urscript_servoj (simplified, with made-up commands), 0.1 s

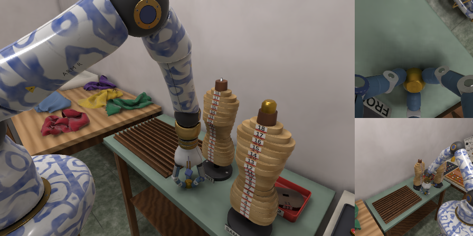R joints 32 55 28 107 -49 30 -75, 492 -71 778, 0 0 -100, -26 97 0, 22, tips 0 -19 145, 17 10 145, -16 9 145. Torso joints 570. Base. Camera 121 -441 1275, 60 67 -44, 73 -68 -4
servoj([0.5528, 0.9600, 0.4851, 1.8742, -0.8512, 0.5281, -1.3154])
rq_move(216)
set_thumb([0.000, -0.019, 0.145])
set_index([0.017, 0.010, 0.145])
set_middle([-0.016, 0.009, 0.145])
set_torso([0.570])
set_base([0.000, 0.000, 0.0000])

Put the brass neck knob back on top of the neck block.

rq_move(245)
set_thumb([0.000, 0.009, 0.127])
set_index([-0.017, -0.010, 0.117])
set_middle([0.017, -0.010, 0.117])
set_base([0.000, 0.000, -0.0001])
